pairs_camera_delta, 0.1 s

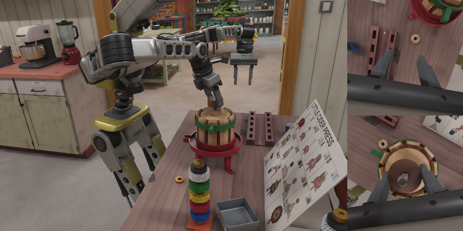R 155 -57 1006, 39 76 52, 43 35 -84, 55. L 295 -143 1159, -3 99 14, -96 -7 28, 48. Base. Camera 1394, -6 -91 -41

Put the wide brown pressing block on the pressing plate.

R: position x=+1 y=+15 z=+7 rotation rx=-0.2 ry=+0.2 rz=-0.2 grip=-5 | L: position x=-15 y=+56 z=+16 rotation rx=-1.5 ry=-0.1 rz=+0.3 grip=+3 | base forward=+0 left=+0 turn_left=+0.0
